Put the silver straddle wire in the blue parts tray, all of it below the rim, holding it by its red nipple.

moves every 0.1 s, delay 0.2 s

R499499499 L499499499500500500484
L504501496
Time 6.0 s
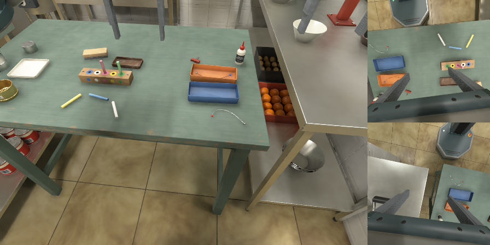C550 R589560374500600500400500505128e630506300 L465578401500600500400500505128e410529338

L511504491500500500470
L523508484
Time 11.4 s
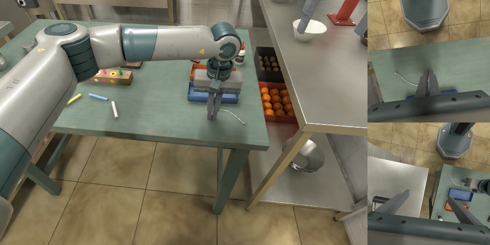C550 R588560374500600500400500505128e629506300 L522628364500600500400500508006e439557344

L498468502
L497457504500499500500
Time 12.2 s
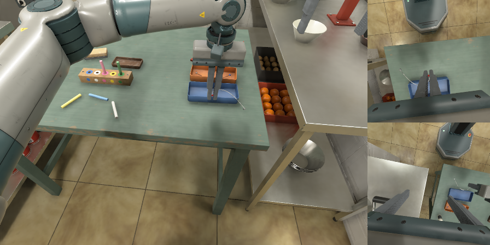C550 R588560374500600500400500505128e629506300 L520606371500600500400500504006e439543344

L486496536501492500500
L489498527501494500500
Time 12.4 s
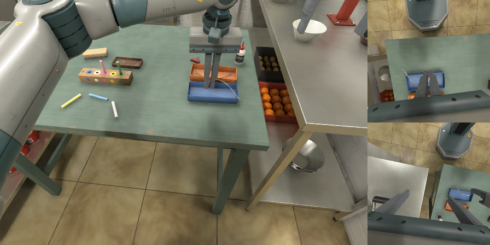C550 R588560374500600500400500505128e629506300 L517603378500600499400500498006e440542344

L492499519501496500500
L495499511
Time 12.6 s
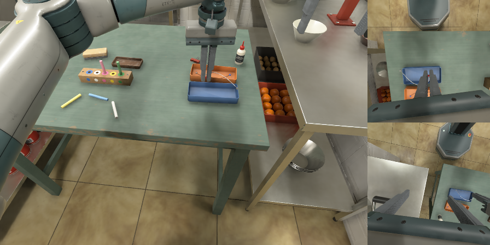C550 R588560374500600500400500505128e629506300 L515602384500600499400500494006e440542344

hold
hold
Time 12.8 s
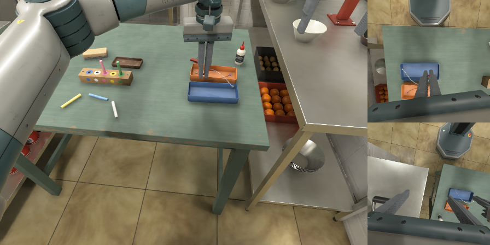C550 R588560374500600500400500505128e629506300 L514602387500600499400500492006e441542344

hold
hold
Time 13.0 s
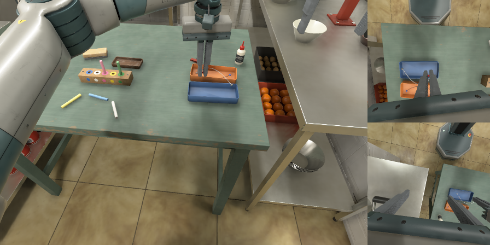C550 R588560374500600500400500505128e629506300 L514602388500600500400500492006e441542344

hold
L499507499
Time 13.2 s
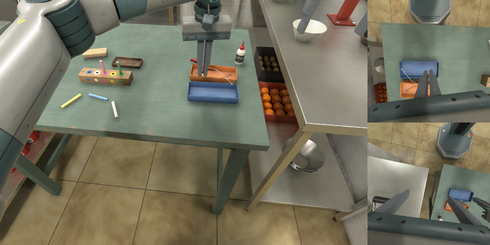C550 R588560374500600500400500505128e629506300 L514602388500600500400500492006e441542344

L499516499
L499526499
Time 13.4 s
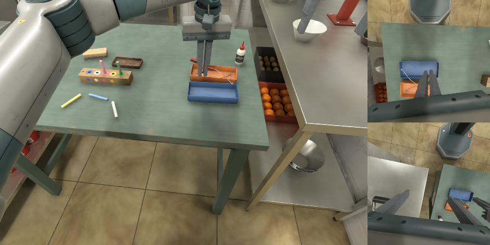C550 R588560374500600500400500505128e629506300 L514602388500600500400500492006e441542344

L499531499
L499534499
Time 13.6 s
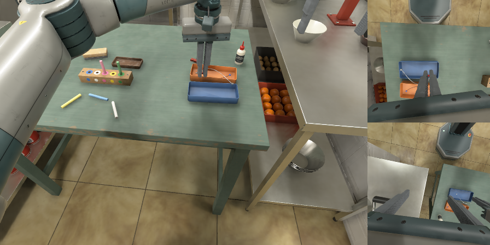C550 R588560374500600500400500505128e629506300 L514605388500600500400500492006e441544344

L499535499
L499533499
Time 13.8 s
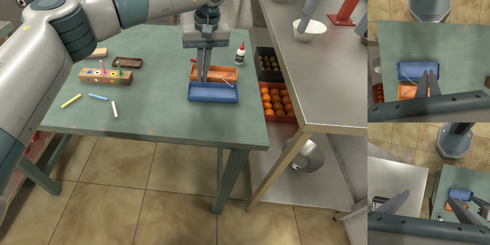C550 R588560374500600500400500505128e629506300 L514611389500600500400500491006e441547344

L499529499
L499524499
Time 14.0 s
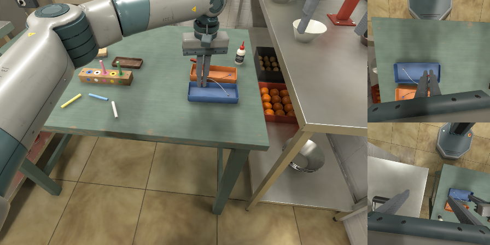C550 R588560374500600500400500505128e629506300 L514617389500600500400500491006e441551344

L499519499
L499515499
